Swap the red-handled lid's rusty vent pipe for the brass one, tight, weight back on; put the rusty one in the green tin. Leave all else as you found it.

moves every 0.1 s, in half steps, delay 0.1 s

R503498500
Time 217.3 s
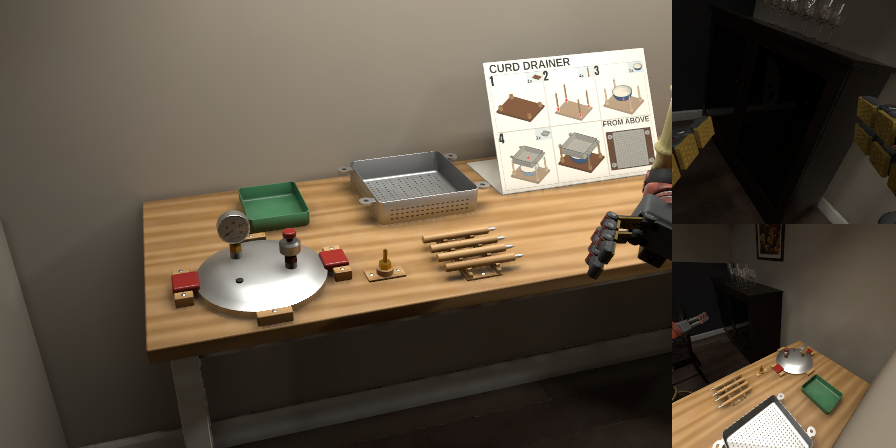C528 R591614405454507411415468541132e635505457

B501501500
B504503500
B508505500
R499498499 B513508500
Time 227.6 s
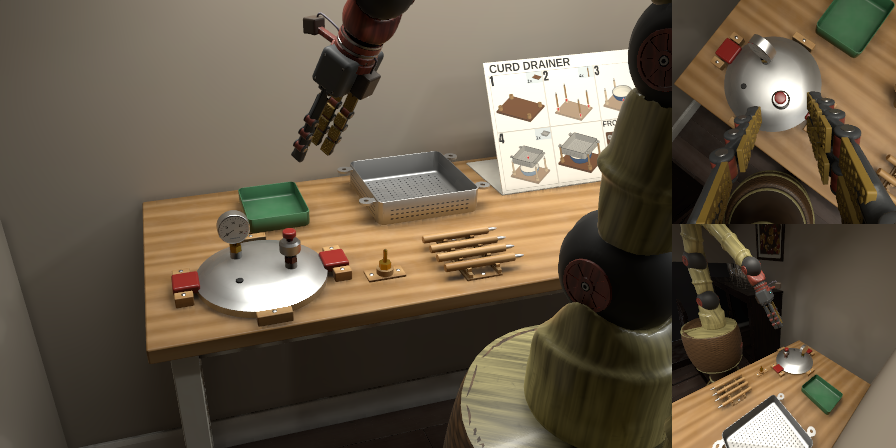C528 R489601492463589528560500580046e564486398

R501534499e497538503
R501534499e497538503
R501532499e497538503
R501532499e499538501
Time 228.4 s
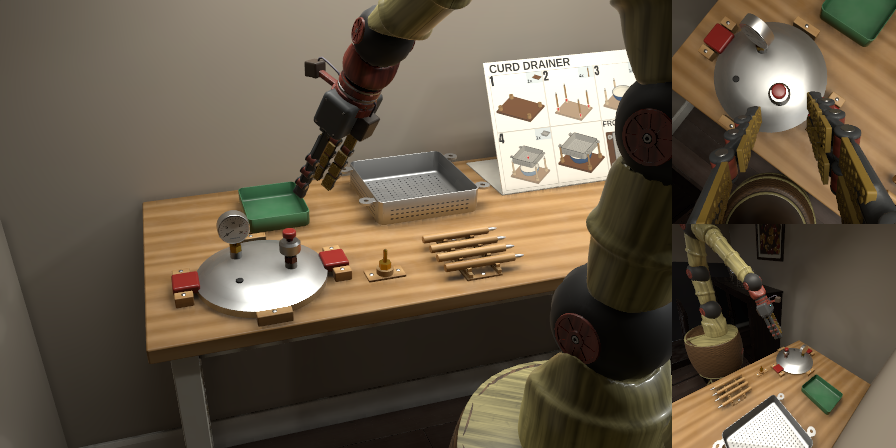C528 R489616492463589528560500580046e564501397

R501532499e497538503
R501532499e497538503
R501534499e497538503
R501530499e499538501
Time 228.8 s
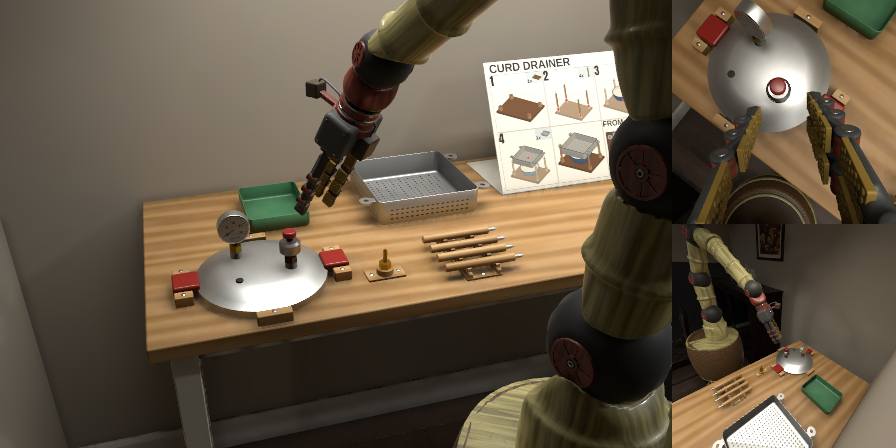C528 R489624492463589528560500580046e564509397

R501520499e501536499
R501508499e501522499
hold
hold
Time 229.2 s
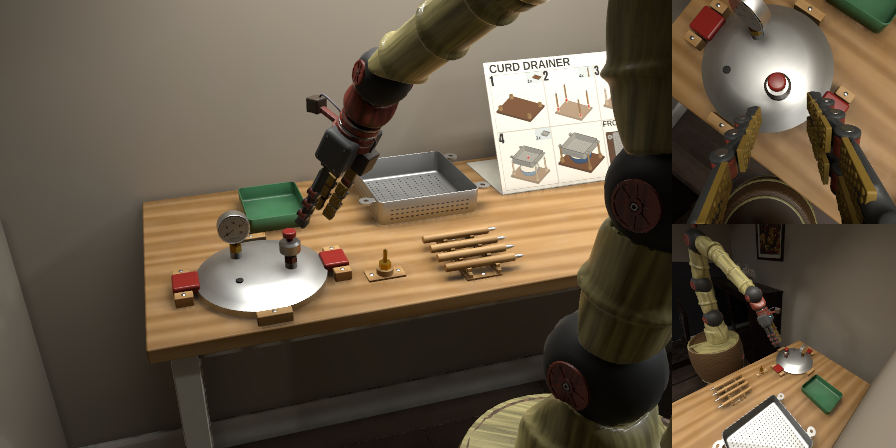C528 R489628492463589528560500580046e565514397

hold
hold
R488512505500498500496
R474528513500498500492
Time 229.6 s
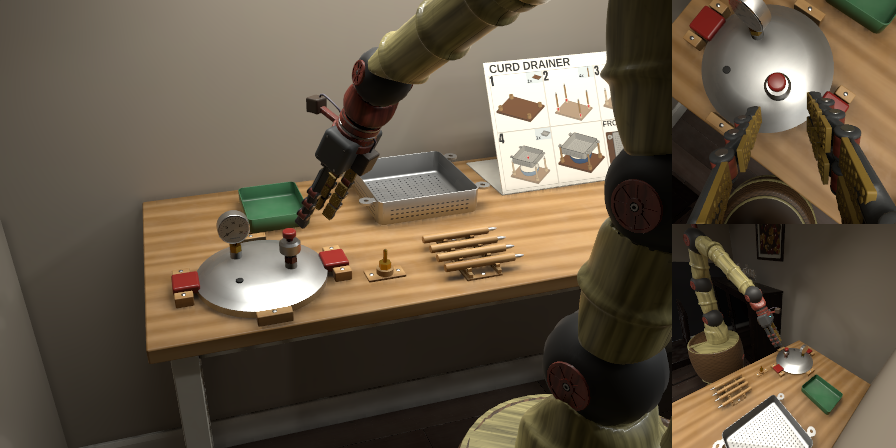C528 R489629492463589528560500580046e564514398

R465540518499498501500
R463538519500498503490
R469532517
R475526511501498501500
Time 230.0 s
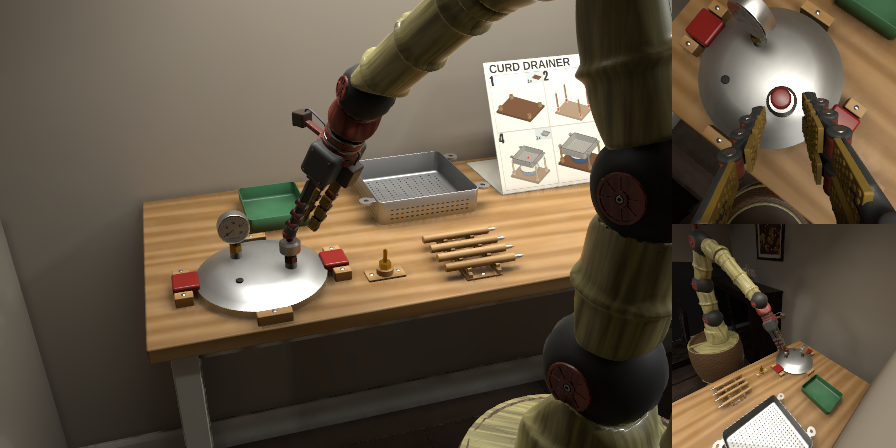C528 R481637496462589527559500581036e557517407

R486514505
hold
hold
R503496497501500501482
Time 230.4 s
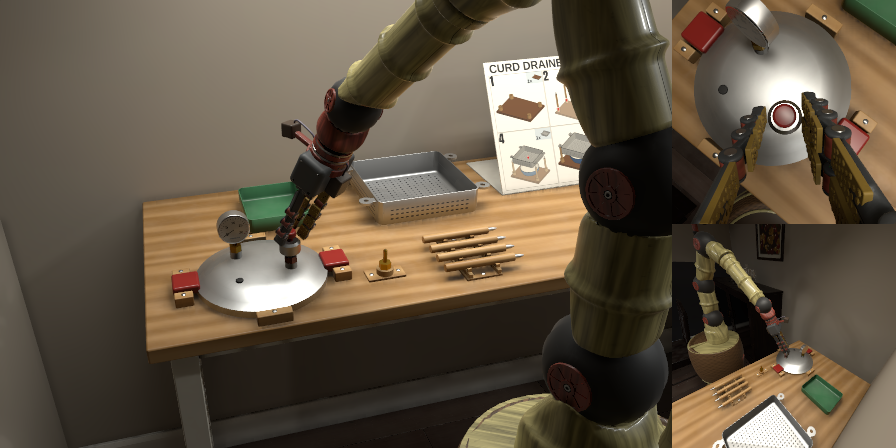C528 R479640498462588527558500581036e555518409

hold
hold
hold
R501496499
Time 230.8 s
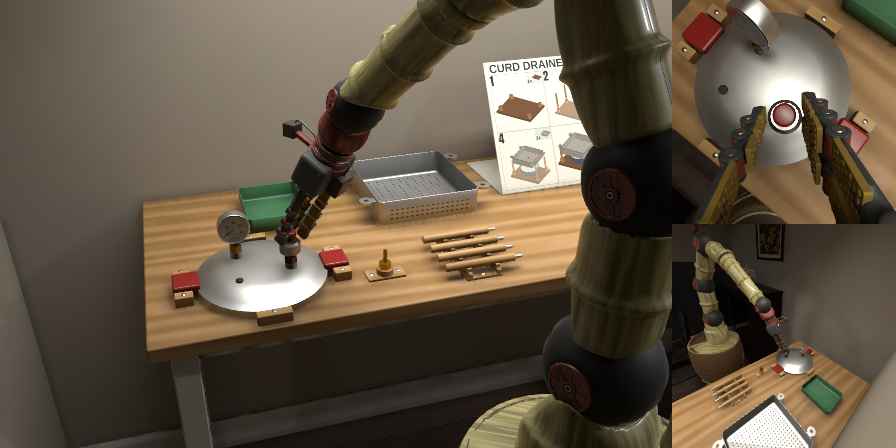C528 R479640498461588527558500581034e555518409

hold
hold
hold
hold
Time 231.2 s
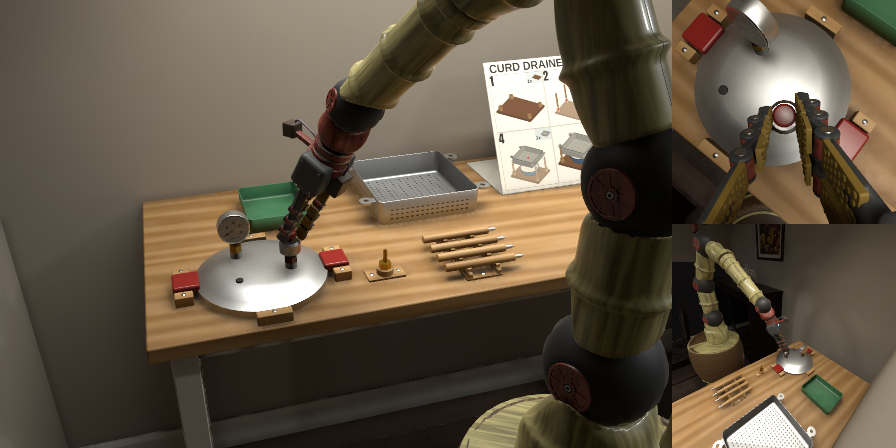C528 R479640498461588527558500581023e555518409

R501498499500500500494
hold
hold
hold
hold
